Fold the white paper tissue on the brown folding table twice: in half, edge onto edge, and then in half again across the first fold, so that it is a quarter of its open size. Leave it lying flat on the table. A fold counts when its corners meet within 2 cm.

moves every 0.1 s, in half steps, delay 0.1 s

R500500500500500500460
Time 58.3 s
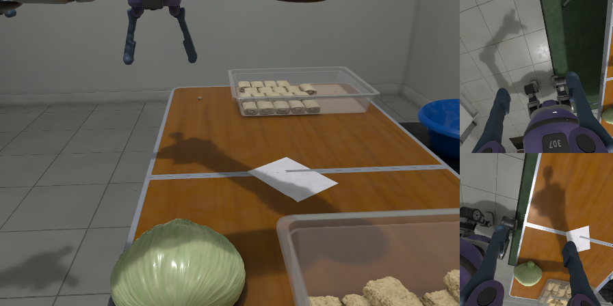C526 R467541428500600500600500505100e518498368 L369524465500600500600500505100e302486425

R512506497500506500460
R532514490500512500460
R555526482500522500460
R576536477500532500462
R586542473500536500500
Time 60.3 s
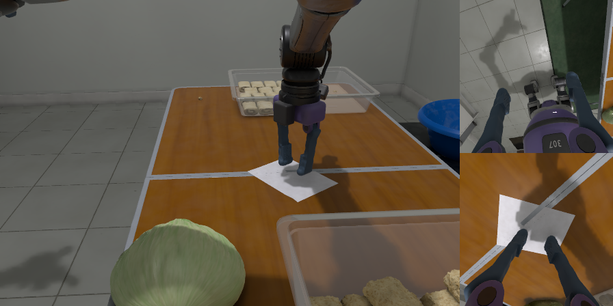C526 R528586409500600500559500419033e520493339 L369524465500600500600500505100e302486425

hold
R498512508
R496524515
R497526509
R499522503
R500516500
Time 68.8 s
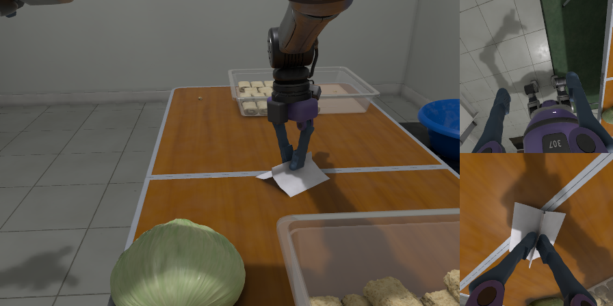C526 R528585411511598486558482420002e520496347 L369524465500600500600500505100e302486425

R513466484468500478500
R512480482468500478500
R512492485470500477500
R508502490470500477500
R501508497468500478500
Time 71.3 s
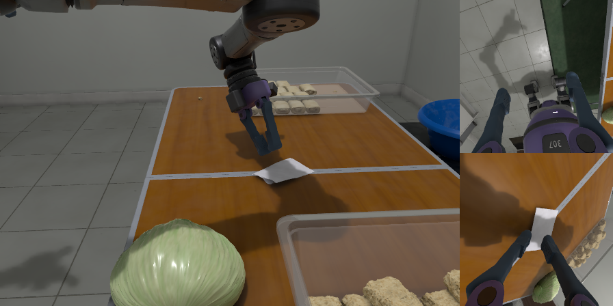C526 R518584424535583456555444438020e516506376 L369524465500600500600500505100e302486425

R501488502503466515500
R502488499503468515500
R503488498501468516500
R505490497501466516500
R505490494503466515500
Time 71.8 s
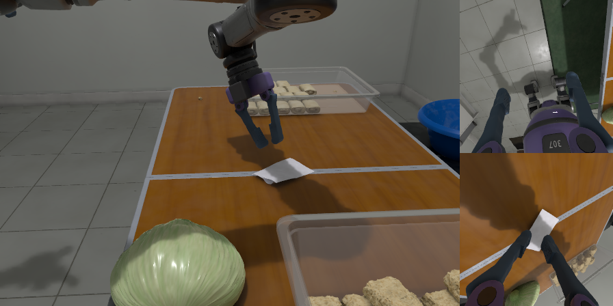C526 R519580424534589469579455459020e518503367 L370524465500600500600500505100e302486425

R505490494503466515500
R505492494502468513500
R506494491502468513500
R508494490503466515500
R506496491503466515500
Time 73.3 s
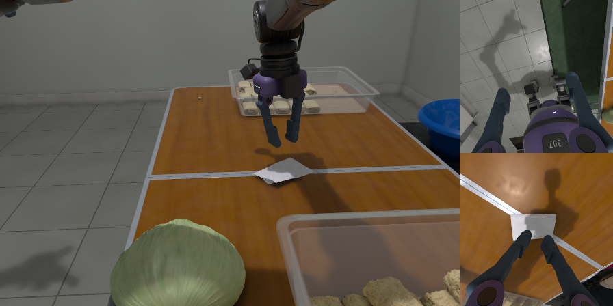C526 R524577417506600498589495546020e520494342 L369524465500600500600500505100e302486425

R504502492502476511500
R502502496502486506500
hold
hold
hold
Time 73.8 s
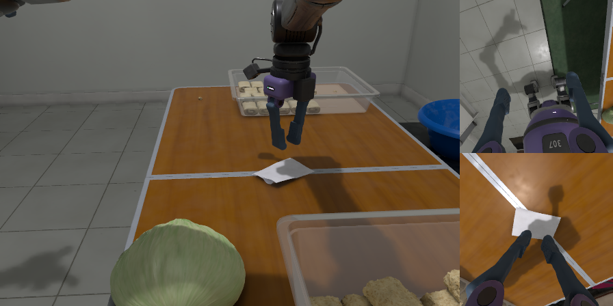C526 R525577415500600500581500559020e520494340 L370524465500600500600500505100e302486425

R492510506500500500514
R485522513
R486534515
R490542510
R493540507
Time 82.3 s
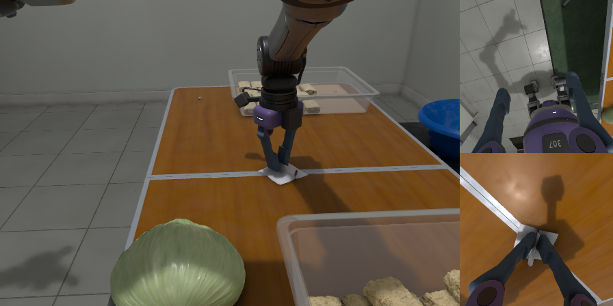C526 R522590419507600505580491559002e520495346 L370524465500600500600500505100e302486425

R508462504520500472500
R511468509521500471500
R514476510523500470500
R514484510523500470500e498500482
R514492510522500468500
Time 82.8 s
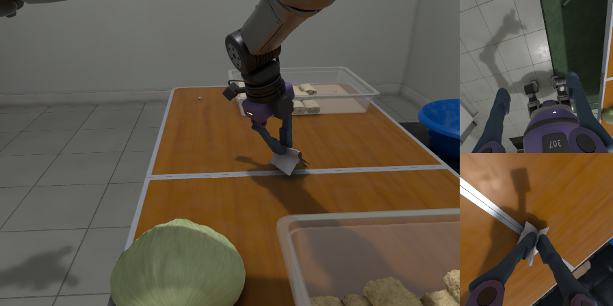C526 R525582421534591525573458554002e519492338 L369524465500600500600500505100e302486425

R514498510522500468500
R509502506523500470500
R504506502523500470500
R499510498521500471500
R491518494518500473500
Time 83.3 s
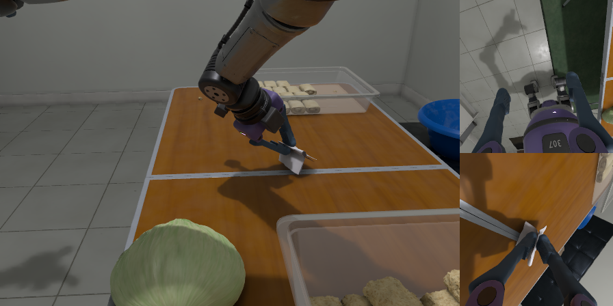C526 R526583422557570542557429542002e520494341 L369524465500600500600500505100e302486425

R482524488514500481500
R476524482508500490500
R475522481
R474516484
R481510486
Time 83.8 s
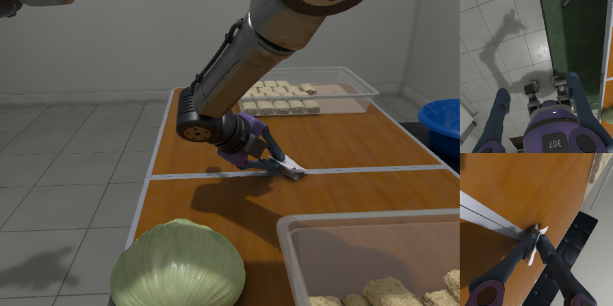C526 R520588417563562546550421537002e520497348 L369524465500600500600500505100e302486425

R490504492
hold
hold
hold
R500496500500500500518
R498492497
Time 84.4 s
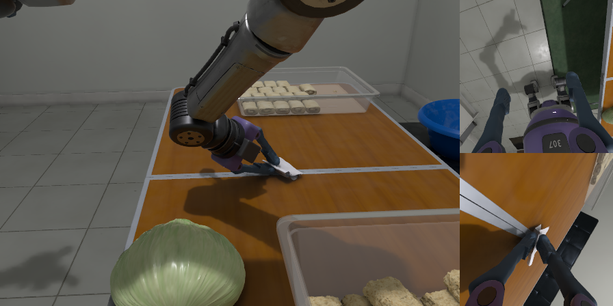C526 R519589416563562546550422537005e520497348 L369524465500600500600500505100e302486425

R492494491496500505500
R484494487492500513500
R477488484485500520500
R474480484481500525500
R481482486480500528500e493486451
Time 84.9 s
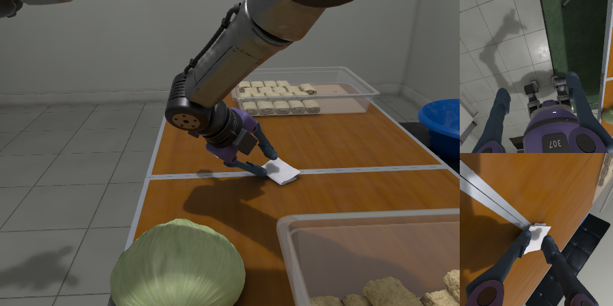C526 R514585413554575539560434544020e520493340 L369524465500600500600500505100e302486425

R489484491480500528500e494488458
R494486495482500527500
R495486496481500525500
R497486495481500525500
R498486494482500527500
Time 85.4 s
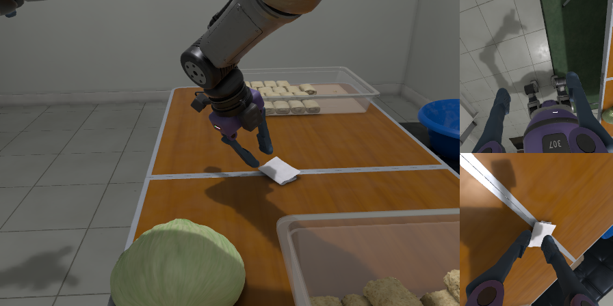C526 R512581411533591524574460554020e518490333 L369524465500600500600500505100e302486425

R501486494482500527500
R504488495481500525500
R507494500481500525500
R509498503481500525500
R508502504482500524500
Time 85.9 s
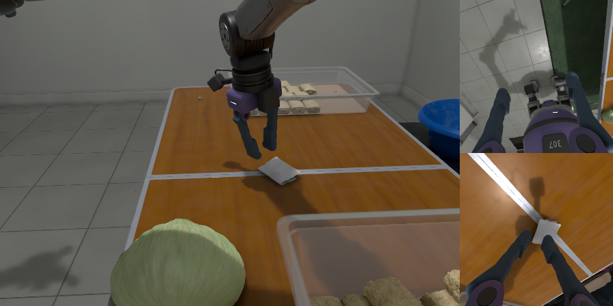C526 R514578411509599507580489559020e519490335 L369524465500600500600500505100e302486425

R505504504486500519500
R504502502492500510500
hold
hold
R514512510500500500505
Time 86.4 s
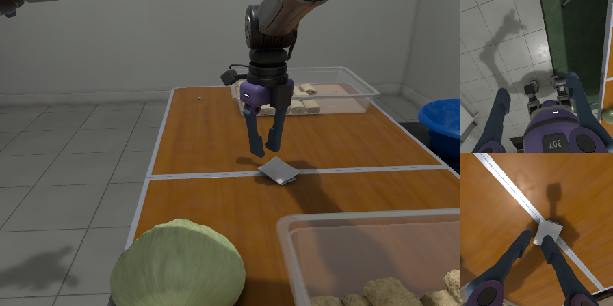C526 R514579411500600500581500559020e519492338 L369524465500600500600500505100e302486425

R528526520
R527540518
R519544514
R512540507
R505534504
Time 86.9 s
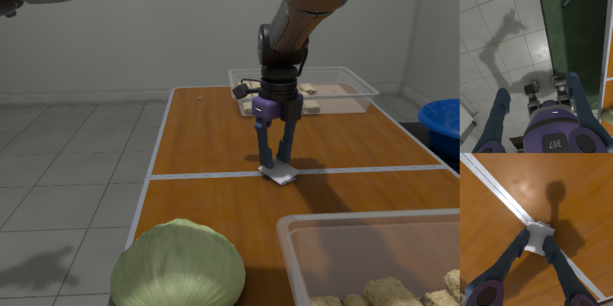C526 R520589415500600500581501559025e520494345 L370524465500600500600500505100e302486425

R503524501
R501514502
R501506502
hold
R500506500
hold
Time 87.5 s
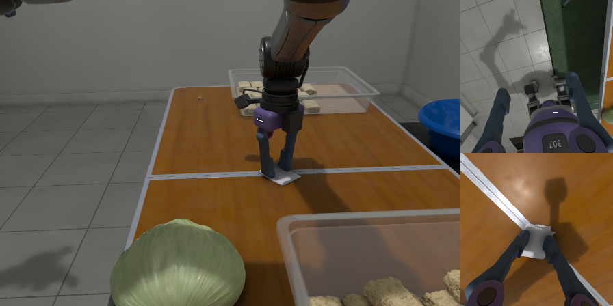C526 R521592415500600500581500559025e520495347 L369524465500600500600500505100e302486425

R500506500500500500493
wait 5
R502506499
hold
R500504500
R500492500
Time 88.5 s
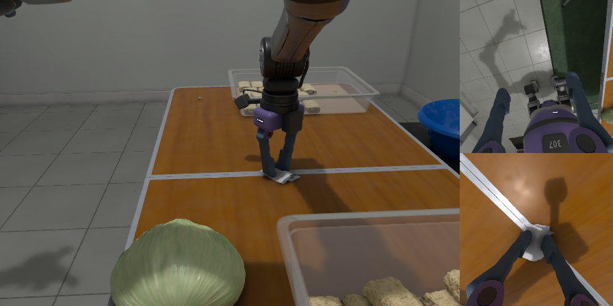C526 R521592415499600500581500559018e520495347 L369524465500600500600500505100e302486425

R499476498
R488452493
R475438488500500500503e497490463
R460446481e496492462
R454462478e496494469
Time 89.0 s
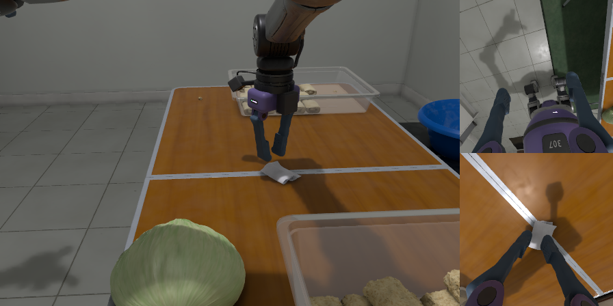C526 R515580413500600500580500559021e520493339 L369524465500600500600500505100e302486425

R469480487
R489496495500500500500
hold
hold
hold
R500500500
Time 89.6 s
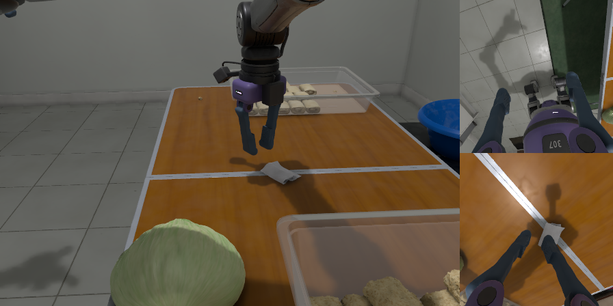C526 R511578411500600500581500559021e519492337 L370524465500600500600500505100e302485425

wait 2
R488480489500500500540
R474458479500500500540
R465442473500500500540
R461436468500500500540
R468444471500500500540
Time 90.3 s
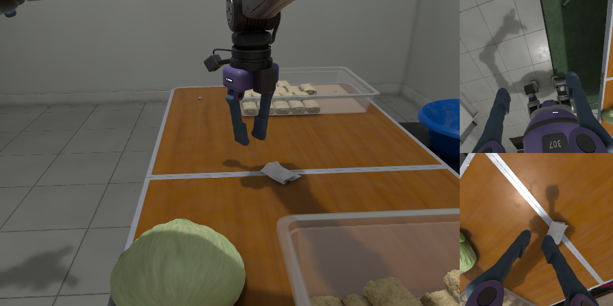C526 R505568406500600500580500559023e517489329 L369524465500600500600500505100e302485425

R475458478498500501540
R485478488498500501524
hold
hold
hold
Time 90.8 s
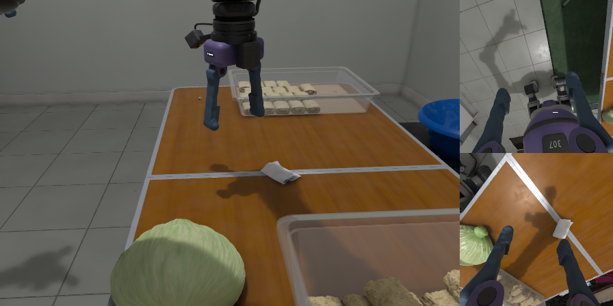C526 R501560402500600500580500559080e516488325 L370524465500600500600500505100e302485425

R500500500
hold
hold
hold
hold
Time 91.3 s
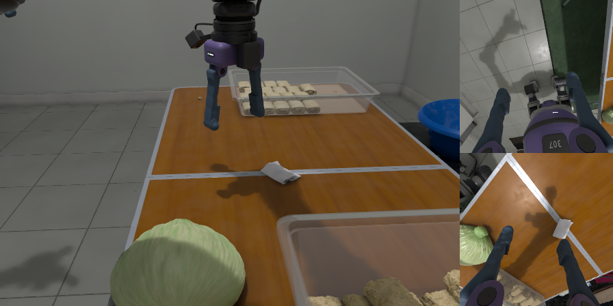C526 R501560402500600500580500559080e516488325 L370524465500600500600500505100e302485425

hold
hold
hold
hold
hold
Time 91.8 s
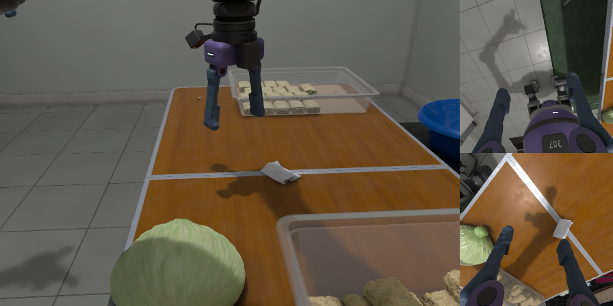C526 R501560402500600500580500559080e516488325 L369524465500600500600500505100e302485425

done
